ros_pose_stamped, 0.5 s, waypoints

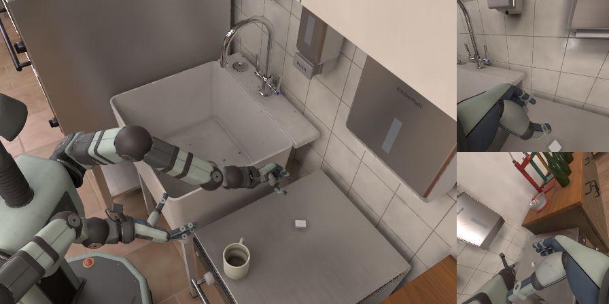R 453 59 1078, 42 91 0, 83 -39 -40, 81, tips 13 -10 103, 18 89 104, 3 90 105, -11 90 102. L 693 325 917, 78 -4 -62, -6 -100 -1, 29, tips 12 -11 105, 13 -68 105, 5 -37 63, -9 -33 55. Camera 697 -438 1941, -15 63 -76, 97 25 1
right_pose: {position: {x: 0.4535, y: 0.0585, z: 1.0775}, orientation: {x: -0.663, y: -0.249, z: -0.505, w: 0.493}}
right_gripper: {position: 0.0806}
right_thumb: {thumb_x: 0.0125, thumb_y: -0.0103, thumb_z: 0.1033}
right_index: {index_x: 0.0178, index_y: 0.0890, index_z: 0.1043}
right_middle: {middle_x: 0.0033, middle_y: 0.0896, middle_z: 0.1053}
right_ring: {ring_x: -0.0106, ring_y: 0.0899, ring_z: 0.1022}
left_pose: {position: {x: 0.6927, y: 0.3247, z: 0.9166}, orientation: {x: 0.901, y: -0.030, z: 0.433, w: 0.007}}
left_gripper: {position: 0.0289}
left_thumb: {thumb_x: 0.0125, thumb_y: -0.0106, thumb_z: 0.1046}
left_index: {index_x: 0.0129, index_y: -0.0676, index_z: 0.1054}
left_middle: {middle_x: 0.0050, middle_y: -0.0367, middle_z: 0.0628}
left_ring: {ring_x: -0.0086, ring_y: -0.0334, ring_z: 0.0554}

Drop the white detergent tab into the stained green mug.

right_pose: {position: {x: 0.4534, y: 0.0585, z: 1.0776}, orientation: {x: -0.663, y: -0.250, z: -0.505, w: 0.493}}
left_pose: {position: {x: 0.7401, y: 0.3173, z: 0.7601}, orientation: {x: 0.922, y: -0.007, z: 0.387, w: 0.008}}
left_gripper: {position: 0.0287}
left_thumb: {thumb_x: 0.0125, thumb_y: -0.0116, thumb_z: 0.1046}
left_index: {index_x: 0.0130, index_y: -0.0673, index_z: 0.1053}
left_middle: {middle_x: 0.0050, middle_y: -0.0362, middle_z: 0.0626}
left_ring: {ring_x: -0.0086, ring_y: -0.0334, ring_z: 0.0553}
